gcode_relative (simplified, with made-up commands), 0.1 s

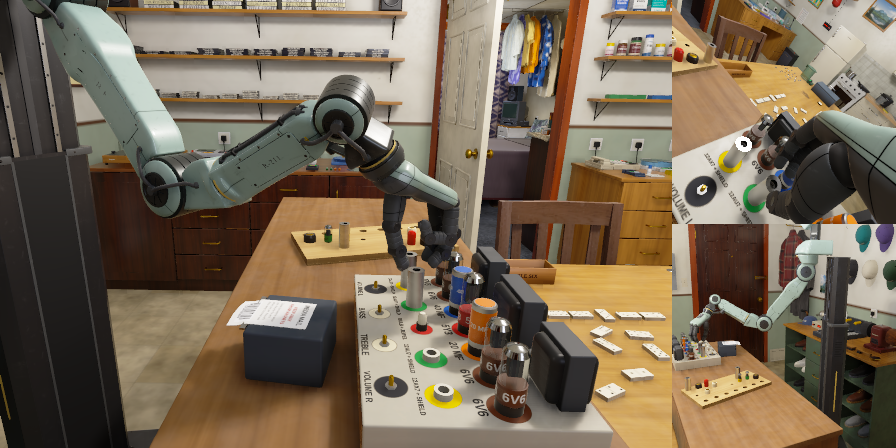R 723 46 141, 4 4 -100, 72 69 5, 29, tips 19 32 149, 30 81 150, 8 79 150, -13 48 80. Base. Camera 863 -609 388, -38 88 -29, 92 40 1

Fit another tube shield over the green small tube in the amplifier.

G91 G1 X0.3 Y0.5 Z0.2 A0.0 B0.0 C0.0 S19.5
M100 (index) 0.0 -1.4 -0.7
M100 (middle) -0.2 -1.9 -0.2
